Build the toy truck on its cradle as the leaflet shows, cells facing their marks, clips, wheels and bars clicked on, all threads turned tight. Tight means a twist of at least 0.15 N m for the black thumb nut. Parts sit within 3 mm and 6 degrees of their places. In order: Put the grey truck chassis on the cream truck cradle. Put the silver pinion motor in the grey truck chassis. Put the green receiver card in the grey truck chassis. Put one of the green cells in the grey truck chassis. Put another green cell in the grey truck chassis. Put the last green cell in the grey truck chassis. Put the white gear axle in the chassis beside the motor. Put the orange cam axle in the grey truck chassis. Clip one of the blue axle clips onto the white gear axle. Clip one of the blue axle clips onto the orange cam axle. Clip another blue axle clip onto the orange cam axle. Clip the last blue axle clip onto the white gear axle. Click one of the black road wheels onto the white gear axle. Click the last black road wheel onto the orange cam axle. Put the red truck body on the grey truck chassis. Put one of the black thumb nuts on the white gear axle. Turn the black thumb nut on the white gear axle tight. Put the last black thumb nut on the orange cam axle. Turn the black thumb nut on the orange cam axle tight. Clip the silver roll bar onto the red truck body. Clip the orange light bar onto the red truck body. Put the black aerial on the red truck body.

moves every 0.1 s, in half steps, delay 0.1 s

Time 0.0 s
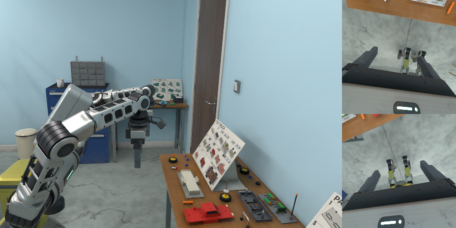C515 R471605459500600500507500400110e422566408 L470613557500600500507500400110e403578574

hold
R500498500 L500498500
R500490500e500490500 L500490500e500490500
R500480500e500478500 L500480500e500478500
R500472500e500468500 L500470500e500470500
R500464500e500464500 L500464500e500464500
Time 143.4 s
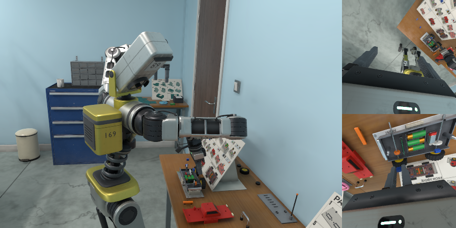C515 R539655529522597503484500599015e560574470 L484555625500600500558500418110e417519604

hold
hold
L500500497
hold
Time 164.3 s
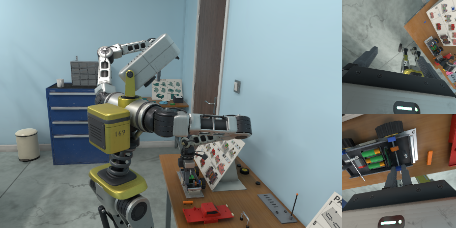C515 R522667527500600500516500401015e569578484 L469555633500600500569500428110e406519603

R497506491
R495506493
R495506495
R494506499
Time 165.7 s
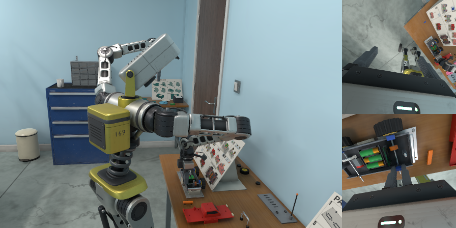C515 R522668527500600500516500401015e569579485 L469555633500600500569500428110e406519603

R500512500
R500514498
hold
R502514498
R502514498498500500500
R502500500500500500500
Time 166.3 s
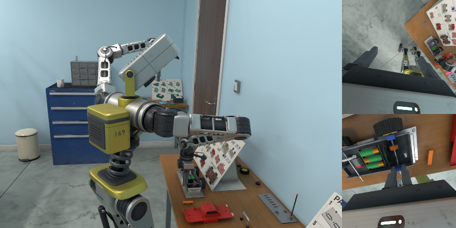C515 R521668527500600500516500401015e569579485 L469555633500600500569500428110e406519603

hold
hold
hold
hold
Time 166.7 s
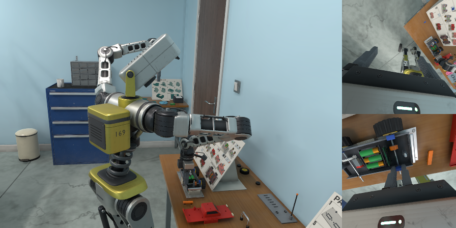C515 R522668527500600500516500401015e569579484 L469555633500600500569500428110e406519603

R500502500500500500510
R500502500500500500505
hold
hold
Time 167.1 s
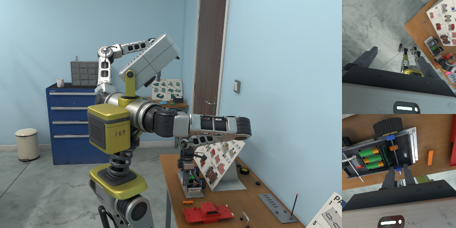C515 R522668527500600500516500401025e569579485 L469555633500600500569500428110e406519603

hold
hold
hold
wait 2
R500492500
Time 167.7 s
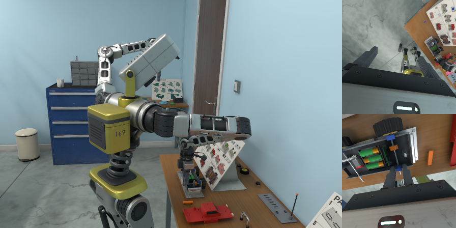C515 R522668527500600500516500401020e569579485 L469555633500600500569500428110e406519603

R500480500
R500472500500504500500
R500468500500510500500
R509468508500518500500
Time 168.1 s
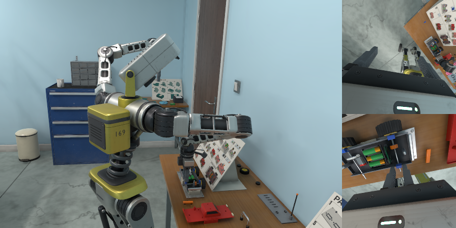C515 R522665527500600500515500401020e569577484 L469555633500600500569500428110e406519603

R519470517500528500504
R536470528500538500500
R552466541500550500500
R561462549500558500500
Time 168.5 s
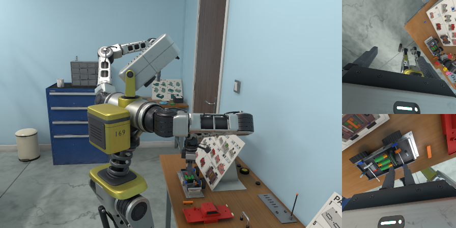C515 R528656532500600500489500401024e570574481 L469555633500600500569500428110e406519603

R564462553500560500504e500480502
R564468553500560500500e498480512
R559474548500556500500
R550482541500550500500
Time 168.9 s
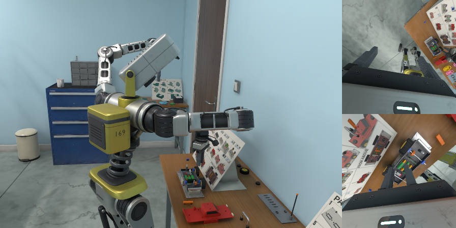C515 R542649543500600500446500416028e569569481 L469555633500600500569500428110e406519603

R538494531500542500500
R523506518500530500500
R511512508500518500503
R504510503500510498500
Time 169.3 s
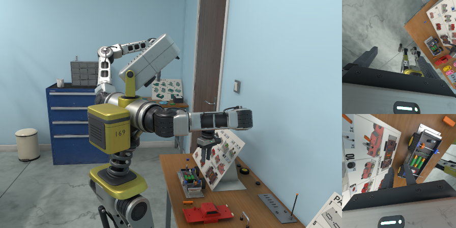C515 R549648549499600499424499435028e569569484 L469555633500600500569500428110e406519603

hold
R500502500
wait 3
B500500501
B499500509
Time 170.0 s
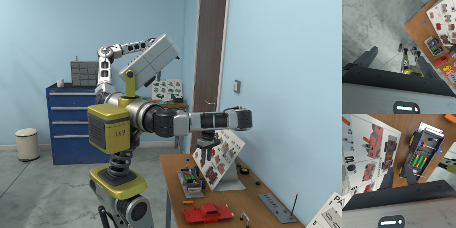C515 R549649549500600500422500437031e569570485 L469555633500600500569500428110e406519603

B498500524
B496500539
R498498502 L496500501 B495500551
B494500561
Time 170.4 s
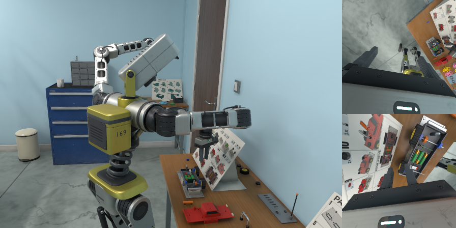C515 R545649556500600500427500432031e569570492 L460555634500600500574500433110e399519600

R499500502 L498500499 B493499567
L498500499 B493499569
B494500566
B495500560
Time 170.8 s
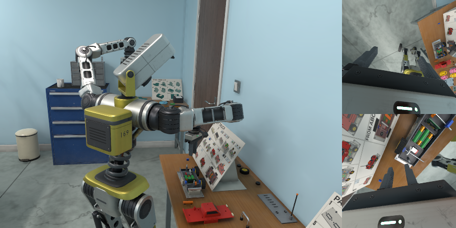C515 R531649572500600500442500419031e567570515 L431555631500600500586500449110e379519586

B495500552
B496500540
L503500499 B497500525
B499500510
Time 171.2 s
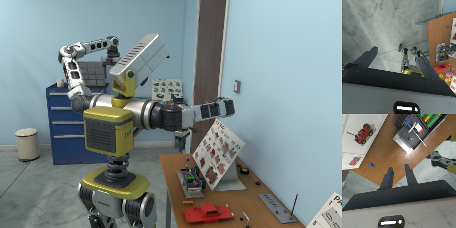C515 R517649583501600500456500410031e562570533 L409555625500600500593500464110e365519572

R503500500 L504500501
hold
R501500498
L499500502
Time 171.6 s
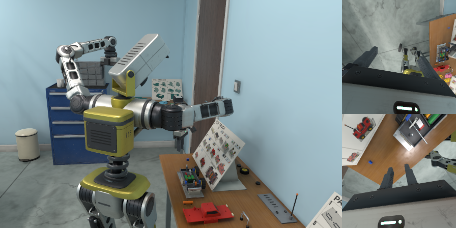C515 R516649584500600500457500409031e562570534 L408555624500600500594500465110e364519570

hold
hold
hold
R503504507500506500500
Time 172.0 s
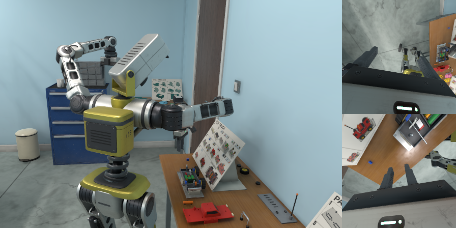C515 R516649584500600500458500409031e562570534 L408555625500600500594500465110e364519570

R508510516500514500500
R514518529500526500500
R519524543500536500500
R526532557500548500500
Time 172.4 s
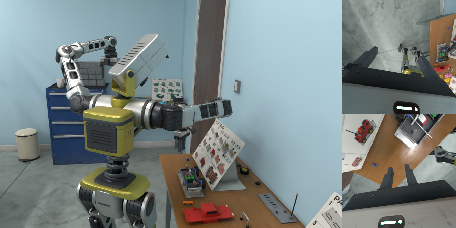C515 R518652589500600499445500417031e561572536 L408555625500600500594500465110e364519570

R532538566500556500500
R534540570503560500500
R532540569503560500500
R529542562500558500500
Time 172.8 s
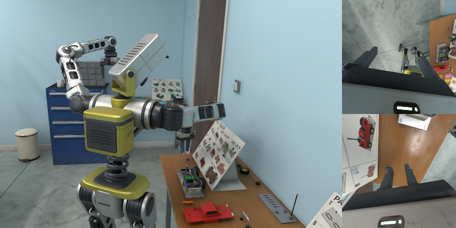C515 R525660603500600500415500448031e555578542 L407555625500600500594500465110e364519570

R527542556500554500500
R521538544501544498500
R514532529503534500500
R507524517503522500500
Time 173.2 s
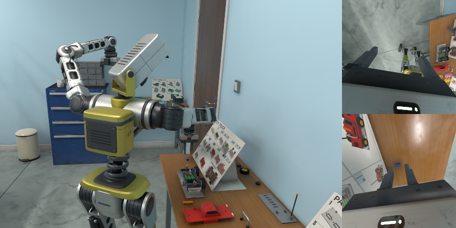C515 R530669614500600499402499483031e546586549 L407555625500600500594500465110e364519570

R504518508501512498500
R500510503501506498500
hold
hold
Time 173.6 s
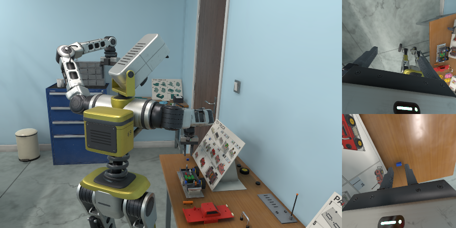C515 R531673616500600500400500492031e543589551 L407555625500600500594500465110e364519570

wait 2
R500508500
R500518500
R500526500500502500500
R498528499
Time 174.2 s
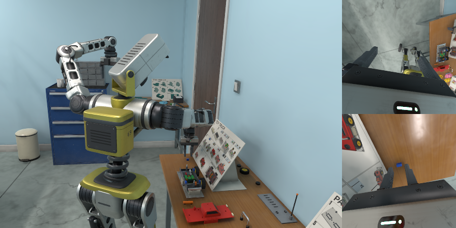C515 R531674616500600500400500492031e543590551 L407555625500600500594500465110e364519570

R498524499
R500518500
hold
hold
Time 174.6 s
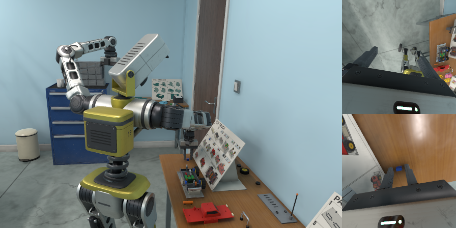C515 R531680616500600500400500493031e540593551 L407555625500600500594500465110e364519570

R500500500500500500469
hold
R500500500
hold
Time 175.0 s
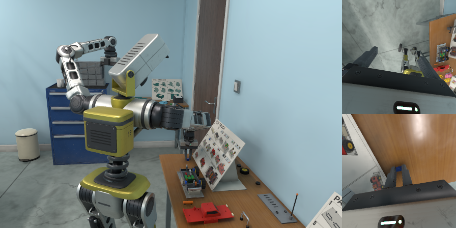C515 R531680616500600500400500493015e540593551 L407555625500600500594500465110e364519570

hold
hold
R500490500
R500478500500504500500
R500470500500514500500
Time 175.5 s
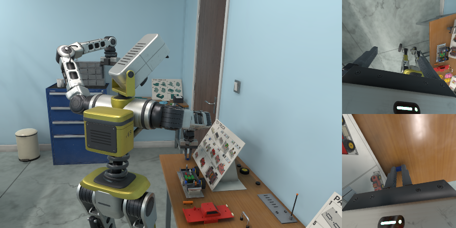C515 R531678616500600500400500493015e541593551 L407555625500600500594500465110e364519570

R498470496499526502500
R490470483499534502500
R478472465500538500500
R467476443498544499500e542462471
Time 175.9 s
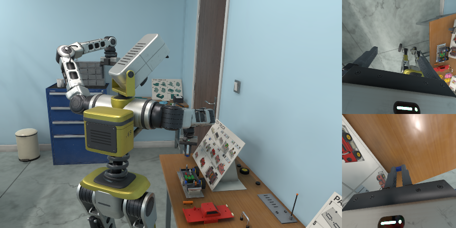C515 R529672613500600500401500514015e545588550 L407555625500600500594500465110e364519570

R458478424498550499500e541462473
R452482415499550502500
R455484412499548502500
R460484411497550500500
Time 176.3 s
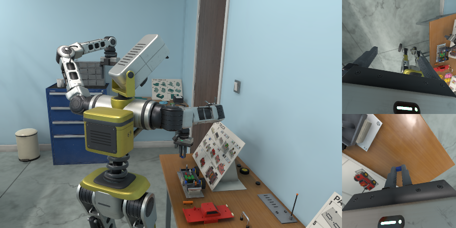C515 R520667596500600501413500549015e554581543 L407555625500600500594500465110e364520570

R467482408497552500500
R482482404498552499500
R495482403498554499500
R507484407499554502500
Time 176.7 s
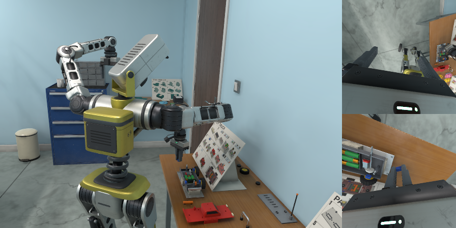C515 R514663578500600500434500575015e562577534 L407555625500600500594500465110e364520570

R514488417500552500500e534490438
R514500439498548499500
R510512461498542499500
R505516479497530500500
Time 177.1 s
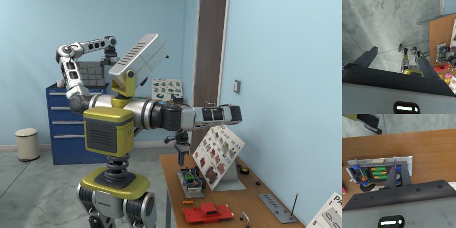C515 R517661559500600500472500596015e569576521 L407555624500600500594500465110e364519570

R502514494500518500500
R500508500500508500500
hold
R500500500500500500500
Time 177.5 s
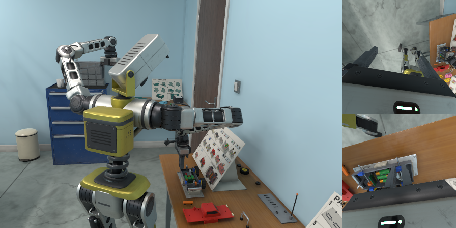C515 R517664558500600499484501599015e570578519 L407555625500600500594500465110e364519570

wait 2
R500502500
R500506500
R500508500
R502508501
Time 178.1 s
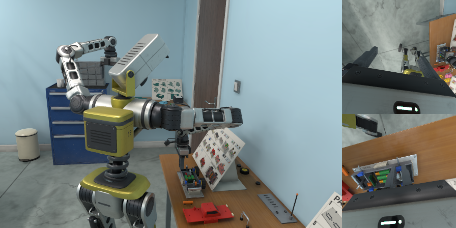C515 R517665558500600499484501599015e570578519 L407555625500600500594500465110e364519570

R503508500
R501508498
R500508500
R500508500
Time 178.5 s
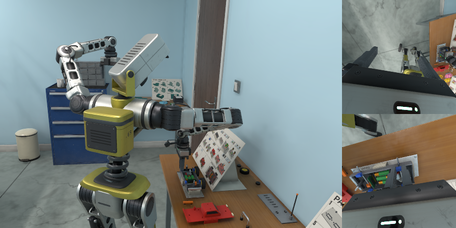C515 R517666558500600500484500599015e570579520 L407555625500600500594500465110e364519570

R498506499
R497504498
R494504498
R492504497
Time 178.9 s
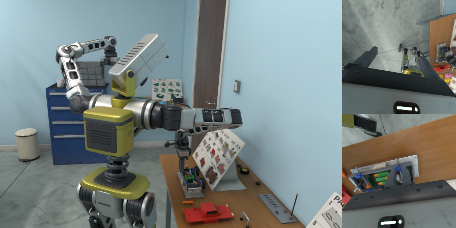C515 R517667558500600500484500599015e569580520 L407555624500600500594500465110e364519570

R496504499
R500502503
R502502504
R503500507
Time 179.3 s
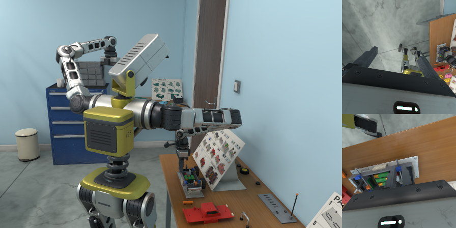C515 R517668558500600499484501599015e569580520 L407555625500600500594500465110e364519570

R502500504
R502502501
R503504500
R503506500
